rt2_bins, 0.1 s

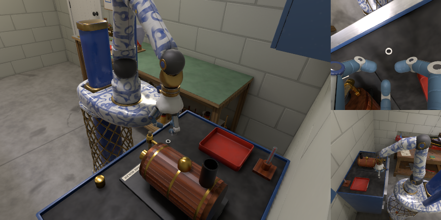R 409 -100 80, 0 1 -100, 83 56 0, 35, tips 0 -26 132, 22 13 132, -22 13 132. Base. Camera 745 -538 540, -52 64 -57, 76 65 5

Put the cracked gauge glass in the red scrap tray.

0 130 118 144 127 128 102 193 128 128 128 128 128 128 128 128 128 128 128 128
